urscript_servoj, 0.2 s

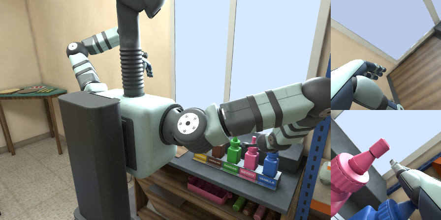R joints 137 56 0 124 -18 42 -67, 518 -317 125, 45 -1 -89, 89 -1 45, 25, tips 47 87 62, 22 121 82, 4 129 86, -15 122 82. L joints 170 53 47 109 81 -17 -35, 438 333 394, 0 0 -100, -99 -17 0, 81, tips 13 10 103, 18 -89 104, 3 -89 105, -11 -90 102. Torso joints 702. Base. Camera -387 -489 593, 73 61 -32, 64 -77 -2
servoj([2.3929, 0.9758, 0.0045, 2.1611, -0.3125, 0.7376, -1.1639]) # right
rq_move(176) # right
set_thumb([0.047, 0.087, 0.062]) # right
set_index([0.022, 0.121, 0.082]) # right
set_middle([0.004, 0.129, 0.086]) # right
set_ring([-0.015, 0.122, 0.082]) # right
servoj([2.9586, 0.9284, 0.8262, 1.8974, 1.4133, -0.2936, -0.6125]) # left
rq_move(0) # left
set_thumb([0.013, 0.010, 0.103]) # left
set_index([0.018, -0.089, 0.104]) # left
set_middle([0.003, -0.089, 0.105]) # left
set_ring([-0.011, -0.090, 0.102]) # left
set_torso([0.702])
set_base([0.000, 0.000, 0.0000])

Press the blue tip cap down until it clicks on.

servoj([2.3618, 0.9902, 0.0057, 2.1526, -0.3674, 0.7372, -1.2164]) # right
set_index([0.023, 0.121, 0.082]) # right
set_middle([0.004, 0.128, 0.086]) # right
set_ring([-0.015, 0.123, 0.081]) # right
servoj([2.9553, 0.9202, 0.8274, 1.8888, 1.4120, -0.2974, -0.6142]) # left
set_torso([0.700])
set_base([0.000, 0.000, -0.0001])
